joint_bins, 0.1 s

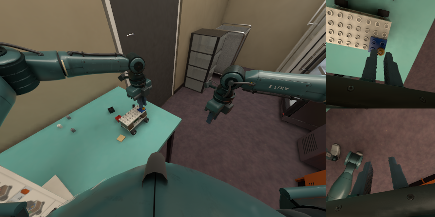R joints 95 58 -101 115 -90 83 23, 410 -242 113, 0 -1 -100, 56 -83 1, 30. L joints 100 21 -107 82 101 -77 -71, 512 77 123, 0 -1 -100, 77 -64 0, 13. Torso joints 291. Base. Head -3 46. Camera 110 -5 500, 70 -4 -72, -5 -100 0

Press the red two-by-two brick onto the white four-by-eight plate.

128 128 128 128 128 128 128 69 130 136 124 132 129 130 121 108 127 128 128 128 128 128
